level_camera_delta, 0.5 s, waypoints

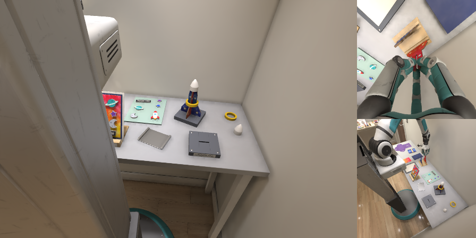R -399 323 762, 0 100 0, 16 0 99, 14, tips 0 -15 147, 14 -4 147, 9 12 147, -9 12 147, -15 -5 147. Base. Camera 1333, 4 61 79, 100 -7 0

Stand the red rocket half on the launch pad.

R500500500500500500492t500510499i499500499m498499499r501499499l501500499 B500501500
